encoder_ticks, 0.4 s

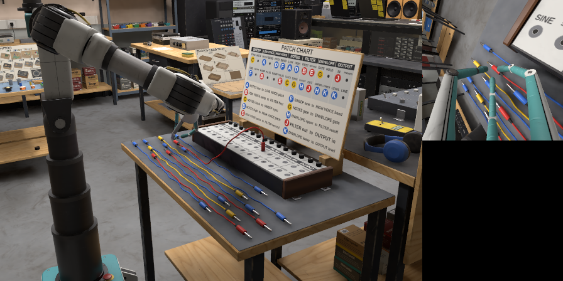R joints 60 29 -91 84 -78 44 -60, 458 143 48, -10 67 -73, 11 -73 -68, 26, tips 0 -19 200, 17 10 199, -17 9 200. Torso joints 449. Base. Camera -19 -1448 607, 34 88 -34, 93 -37 -2
2736,2377,1015,3007,1164,2547,1364,26,0,-19,200,17,10,199,-17,9,200,449,0,0,2048

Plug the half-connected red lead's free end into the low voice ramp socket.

2700,2344,1013,2953,1167,2534,1320,26,0,-19,200,17,10,200,-17,10,200,449,0,0,2048
